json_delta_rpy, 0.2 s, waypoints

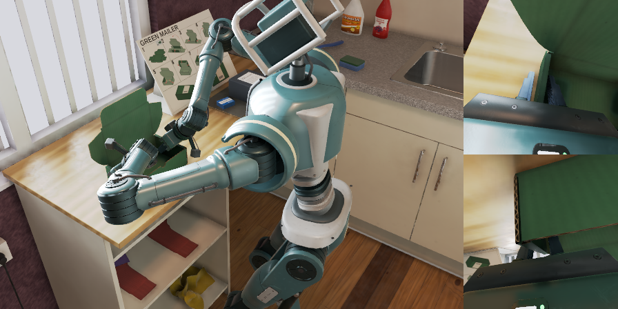R 472 -46 934, 64 -15 -75, 22 98 -1, 26. L 521 159 931, 64 -14 -75, -22 -98 0, 27. Base. Camera -248 1047 1832, 33 -74 -59, -92 -40 -1

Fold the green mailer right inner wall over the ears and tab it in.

{"right": {"position": {"x": -19.4, "y": 0.3, "z": 40.1}, "rotation": {"roll": 1.6, "pitch": 6.9, "yaw": 0.0}, "grip": 0.26}, "left": {"position": {"x": -16.6, "y": 6.2, "z": 39.0}, "rotation": {"roll": 1.4, "pitch": 6.4, "yaw": 0.1}, "grip": 0.25}}
